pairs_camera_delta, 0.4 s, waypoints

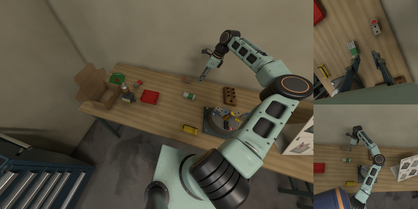R 324 -188 763, -17 54 83, 49 -68 54, 45. Base. Camera 1516, 0 -55 -84

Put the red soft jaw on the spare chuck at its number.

position x=-28 y=-48 z=+96 rotation rx=+10.1 ry=-11.6 rz=+0.1 | base forward=+0 left=+0 turn_left=+0.0
